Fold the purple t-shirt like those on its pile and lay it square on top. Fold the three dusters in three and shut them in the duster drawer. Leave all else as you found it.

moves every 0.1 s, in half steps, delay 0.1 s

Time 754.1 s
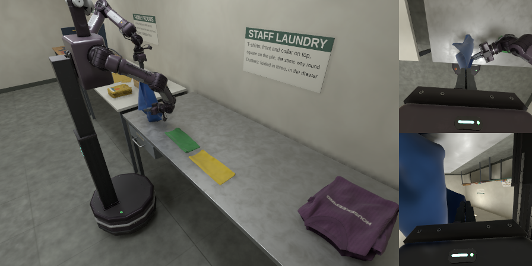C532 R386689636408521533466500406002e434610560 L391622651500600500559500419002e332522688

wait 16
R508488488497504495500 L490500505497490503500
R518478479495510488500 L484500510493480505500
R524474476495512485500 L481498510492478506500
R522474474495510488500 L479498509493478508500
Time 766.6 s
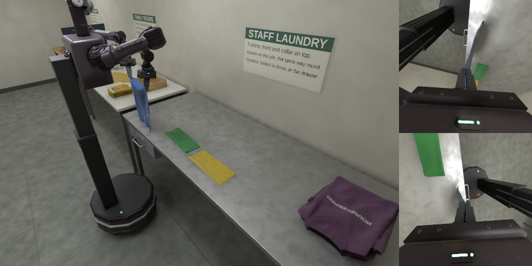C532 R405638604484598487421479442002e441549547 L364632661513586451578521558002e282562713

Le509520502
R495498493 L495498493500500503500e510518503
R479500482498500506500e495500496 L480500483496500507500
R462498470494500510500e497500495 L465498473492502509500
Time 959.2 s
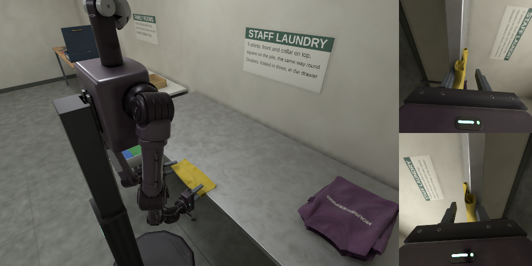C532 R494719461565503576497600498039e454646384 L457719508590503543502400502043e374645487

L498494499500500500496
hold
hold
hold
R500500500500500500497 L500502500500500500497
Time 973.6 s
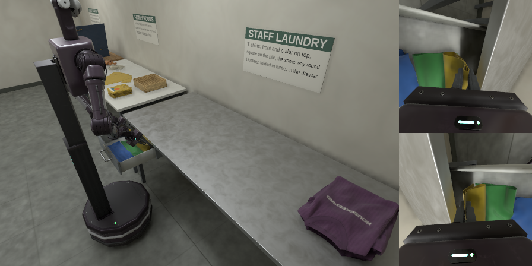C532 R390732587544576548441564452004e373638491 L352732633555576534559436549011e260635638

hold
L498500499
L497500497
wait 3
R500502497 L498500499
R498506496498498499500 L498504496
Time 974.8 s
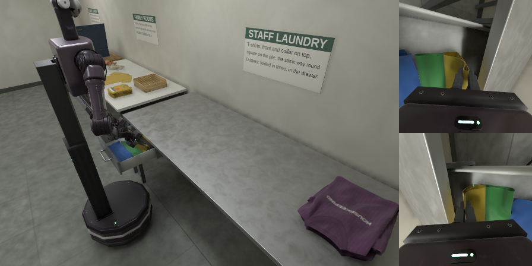C532 R390734586544576548442564451004e372638492 L351734632555576534559436549011e260635637

R492506493 L492504493
R492504493 L490504494
R491504492 L490504494
R491504492 L491504492
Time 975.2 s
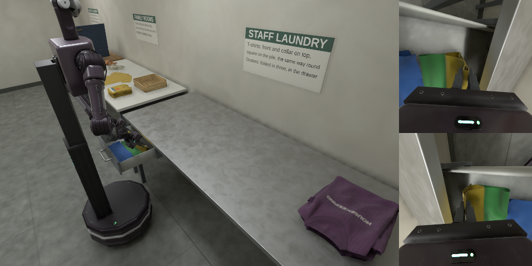C532 R388735585543577547441564450004e372638492 L350735631555576534559436549011e260635636

R490504494 L491504492
R490504494 L491504495
R491504492 L491504495
R491506492 L492504493
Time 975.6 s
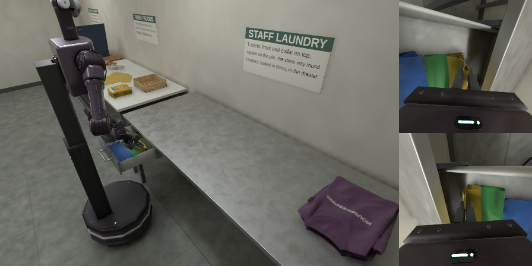C532 R386736584543577547441564450004e371638492 L348736630555576534559436549011e260635635

R491506492 L491504492
R491504495 L491506492
R491504495 L492506493
R492506493 L492506493
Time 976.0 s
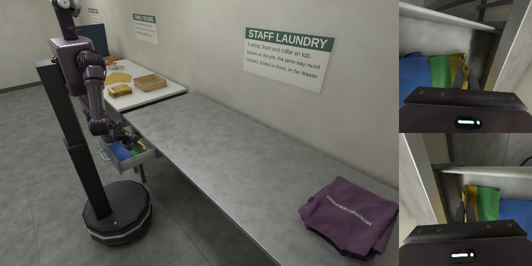C532 R384738582543577547441564450004e370638492 L346738628555576534559436549011e260635634

R492508493 L492506493
R492506493 L492506493
R492506493 L491506495
R492506493 L491506495
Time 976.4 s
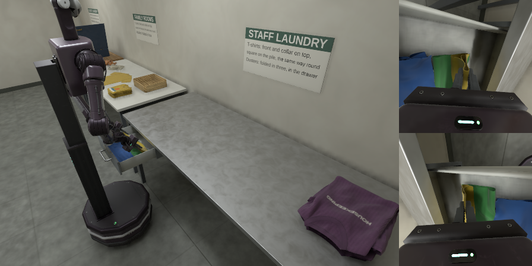C532 R383739581543577547441564450004e369638492 L345739627555576534559436549011e260636633

R492506493 L491506495
R492506493 L492506493
R491506495 L492506493
R491506495 L492506493
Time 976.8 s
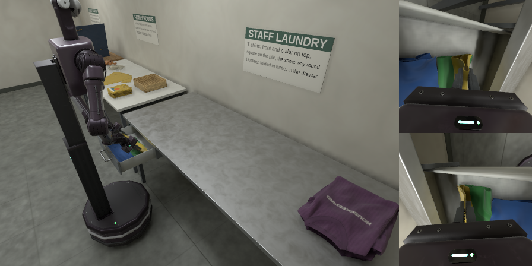C532 R381741580543577547441564450004e368639492 L343740626555576534559436549011e260636632

R494508495 L492508493
R494508495 L494508495
R494508495 L495508496
R494508495 L493508496
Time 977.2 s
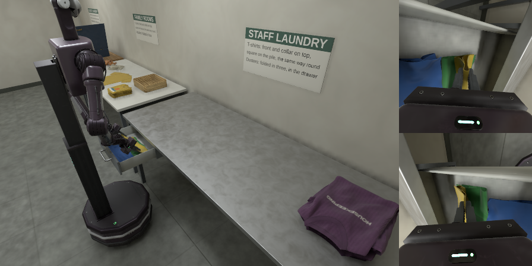C532 R380742579543577547441564450004e367639493 L342742625555576534559436549011e260636631

R494510495 L493508496
R494510495 L494508495
R494508495 L495510496
R494508495 L495510496
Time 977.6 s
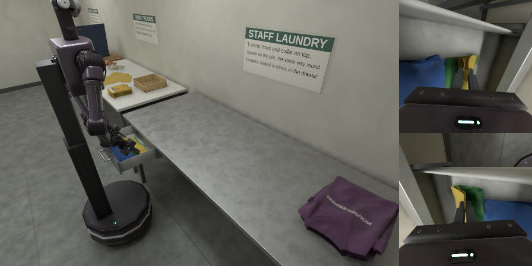C532 R379744578543577547441564450004e366639493 L340744624555576534559436549011e260637630

R494508495 L495508496
R495506496 L495506496
R497504497
L498500499
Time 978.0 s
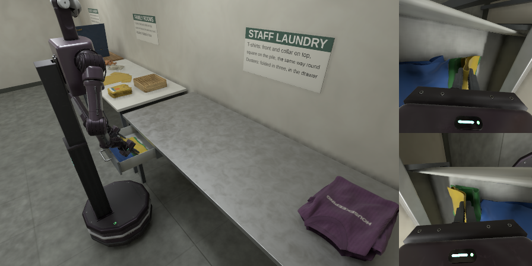C532 R377746577543577547441564450004e365640494 L339746623555576534559436549011e261637629

hold
hold
R495498496
R490500494 L498500499
R488500492501500498500
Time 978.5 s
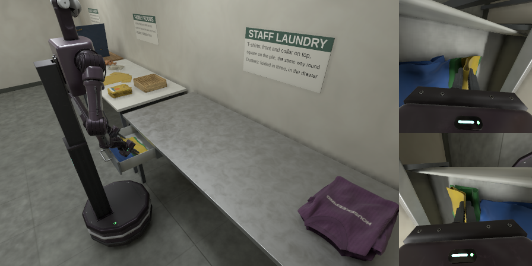C532 R377746577543577547441564450004e365640494 L339746623555576534559436549011e261637629

R488500492 L498502499
R488500492 L497502500
R490500494
R493500496
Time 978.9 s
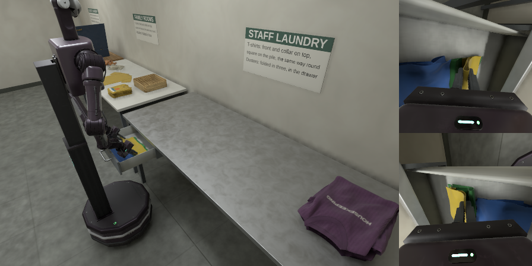C532 R374746575544576548442565451004e363640494 L339747623555576534559436549011e261637629

hold
R500500500502500501500
hold
hold
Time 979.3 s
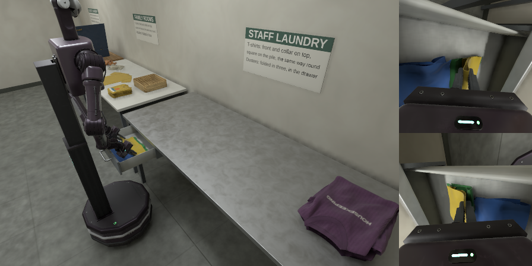C532 R373747575544576548441564451004e363640494 L339747623555576534559436549011e261637629

R500500500500500500525 L498500499500500500517
hold
hold
hold
hold
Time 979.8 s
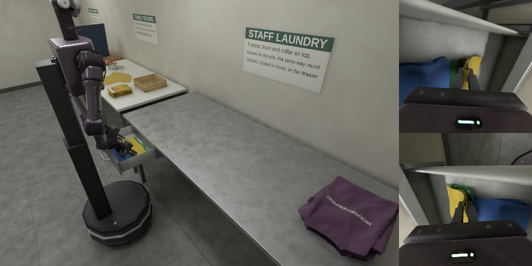C532 R374747575544576548441565451024e363640494 L338747623555576534559436549020e261637629

hold
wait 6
R498498499 L500498500
R497492495 L497492497
R492486491 L490486494
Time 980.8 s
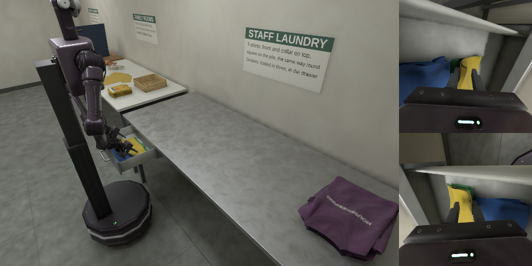C532 R373746575544576548441564451029e363640494 L338746623555576534559436549028e261637629

R489482488 L487482491
R488482487 L485482490
R489482488 L488482490
R492482488 L487482491
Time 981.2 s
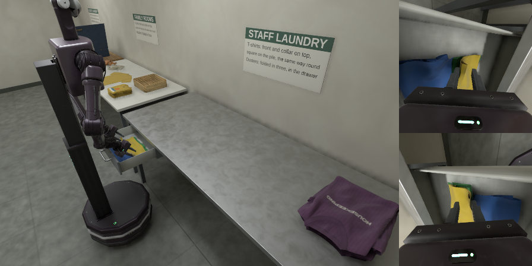C532 R371743572543576548441564451029e363638490 L335743621555576534559436549028e258635629

R492482488 L487480491
R491482489 L487480491
R491480489 L490482494e492492509
R492480491 L492480493e492492512
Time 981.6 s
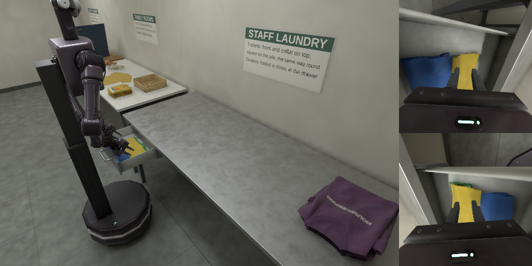C532 R369738570544576548441564451029e363636487 L333738620555576534559436549028e255633630

R494480495 L494478495
R494478495 L494478495
R494478492 L493478496
R494480492e508494491 L493480496
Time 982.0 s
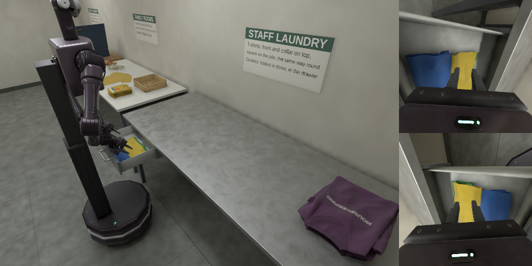C532 R368734568543576548441564451029e363634484 L331734619555576534559436549028e253631632

R494478495 L494480495
R497478495 L494478495
R495478496 L494476498
R497476497 L497476497
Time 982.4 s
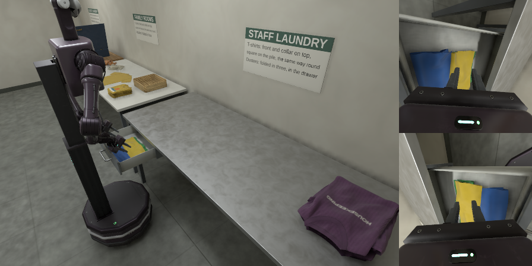C532 R366729567543576548441564451029e365632481 L330729618555576534559436549028e250629633

R498474499 L498474499
R500474497 L498474499
R500474497 L498476499
R498476499 L498476499
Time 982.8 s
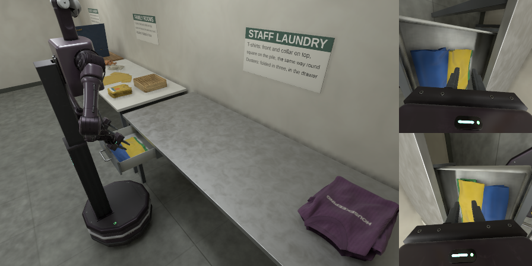C532 R366723567543576548441564451029e365630479 L329724617555576534559436549028e248627635

R500484500 L498482499
hold
R500498500
hold
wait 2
